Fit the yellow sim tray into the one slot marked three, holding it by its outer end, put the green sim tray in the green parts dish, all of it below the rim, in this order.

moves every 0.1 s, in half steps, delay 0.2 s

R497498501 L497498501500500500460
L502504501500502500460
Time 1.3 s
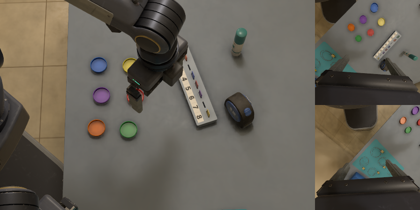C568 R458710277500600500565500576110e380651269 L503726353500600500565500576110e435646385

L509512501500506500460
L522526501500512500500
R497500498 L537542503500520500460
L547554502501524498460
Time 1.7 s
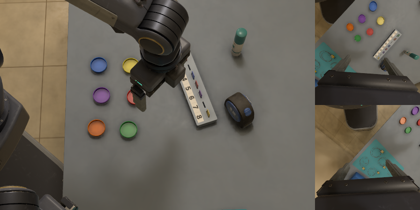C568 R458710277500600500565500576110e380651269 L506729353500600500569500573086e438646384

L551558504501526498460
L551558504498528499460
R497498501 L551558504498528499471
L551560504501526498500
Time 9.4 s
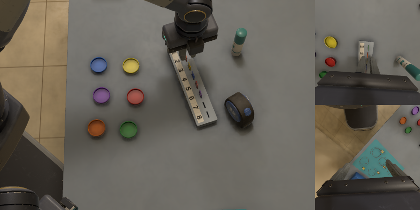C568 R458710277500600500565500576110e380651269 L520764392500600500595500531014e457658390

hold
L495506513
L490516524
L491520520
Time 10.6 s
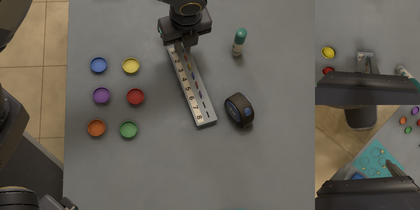C568 R458710277500600500565500576110e380651269 L518770397500600500595500531014e459660391

hold
hold
hold
L498496499
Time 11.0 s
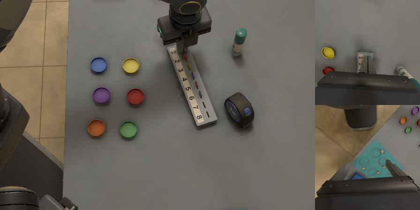C568 R458710277500600500565500576110e380651269 L518770397500600500595500531001e459660391

L498484499
L497470498501500498500
L490458489503500495500
L482454476505500487500
L467466453507500476500
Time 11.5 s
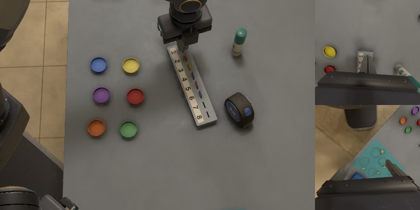C568 R458710277500600500565500576110e380651269 L518766397501600500595499531001e455657390

L453484431510500471500
L446496422512500468500
L448500423510500467500
L452502428508500470500
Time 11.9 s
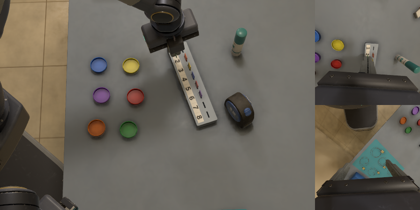C568 R458710277500600500565500576110e380651269 L511760385519598507593480530001e441649387

L455502434509500473500
L459502439508500475500
L459502439508500475500
L458504436507500472500
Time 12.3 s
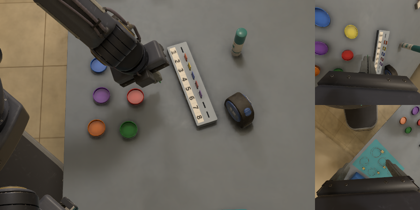C568 R458710277500600500565500576110e381651269 L501761371539591514587459527001e435646386

L459504435508500470500
L455504430508498470500
L459502435507498472500
L470502452506500478500
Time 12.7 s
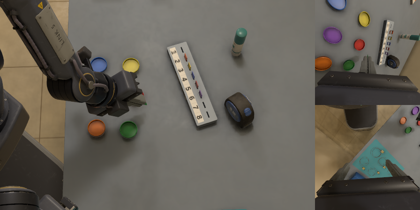C568 R458710277500600500565500576110e381651269 L492762357557580519576440524001e443648378

L482500471504500486500
L491500488
hold
hold
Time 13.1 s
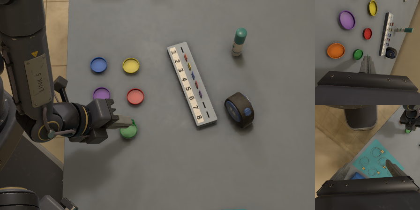C568 R458710277500600500565500576110e380651269 L487763347567570522567429521001e451651367

hold
L497498501
L497502501
L499514502
L499526502
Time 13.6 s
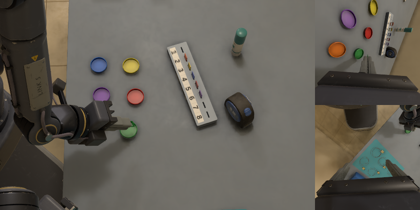C568 R458710277500600500565500576110e380651269 L486763347567571522567429521001e451651367

L499530502
L497526501
L497518501
L497512501
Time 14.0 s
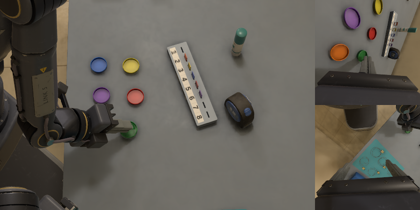C568 R458710277500600500565500576110e380651269 L487769348567571522567429522001e458655361

hold
hold
hold
L497498501500500500510
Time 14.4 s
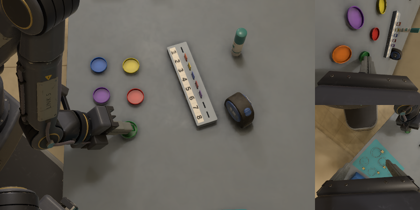C568 R458710277500600500565500576110e380651269 L487771348567571522567429522001e459656360

L497498501500500500508
hold
hold
L496494500
L486486496
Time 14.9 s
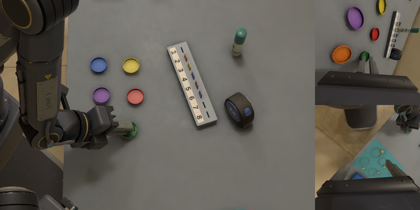C568 R458710277500600500565500576110e380651269 L486771348567571522567429522008e459656360

L475466492500500500540
L468436491500500500540
L468414491500500500540
L475402492500500500540
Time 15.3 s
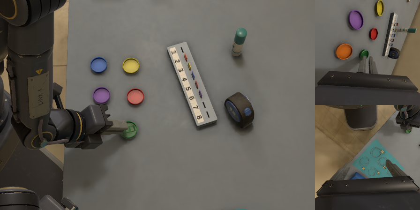C568 R458710277500600500565500576110e380651269 L482764346567571522567429521008e451651365

L484410495500500500540
L492434498500500500540
L496462500500500500540
L498482499500500500540
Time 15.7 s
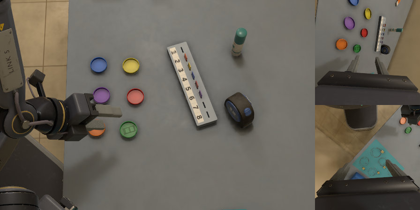C568 R458710277500600500565500576110e380651269 L478746345567571522567429522048e433645383

L498492499500500500540
L497498501501500498540
L497500501501500498527
hold
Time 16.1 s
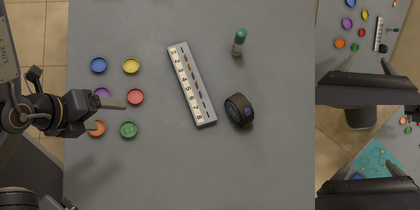C568 R458710277500600500565500576110e381651269 L478743345567571522567429521098e431645385

hold
hold
hold
hold
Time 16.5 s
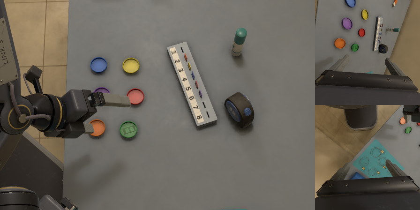C568 R458710277500600500565500576110e380651269 L478744345567571522567429521110e431645385

hold
hold
hold
hold
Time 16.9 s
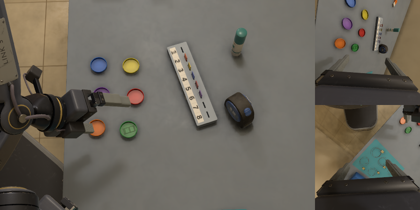C568 R458710277500600500565500576110e380651269 L478744345567571522567429521110e431645385

hold
hold
hold
hold
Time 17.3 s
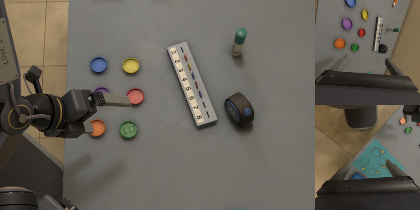C568 R458710277500600500565500576110e380651269 L478744345567571522567429521110e431645385

done
